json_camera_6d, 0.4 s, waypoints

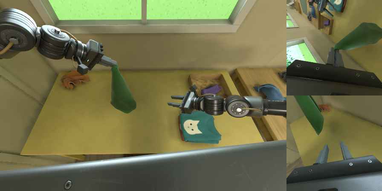R 158 28 675, -72 -7 69, 51 -72 46, 38. L -127 -133 519, 70 12 71, -69 37 62, 3. Base. Head -6 57. Camera 1604, 0 -54 -84
{"right": {"position": [0.158, 0.028, 0.675], "rotation": [-0.469, -0.687, -0.556, 0.510, -0.724, 0.465], "gripper": 0.038}, "left": {"position": [-0.127, -0.133, 0.519], "rotation": [0.184, 0.922, -0.341, -0.695, 0.367, 0.618], "gripper": 0.003}, "base": [0.000, 0.000, 0.000], "head": [-0.100, 1.001]}

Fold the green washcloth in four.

{"right": {"position": [0.147, 0.030, 0.681], "rotation": [-0.449, -0.676, -0.584, 0.490, -0.733, 0.472], "gripper": 0.038}, "left": {"position": [-0.123, -0.129, 0.517], "rotation": [-0.061, 0.984, -0.166, -0.702, 0.076, 0.708], "gripper": 0.002}, "base": [0.000, 0.000, 0.000], "head": [-0.098, 1.000]}
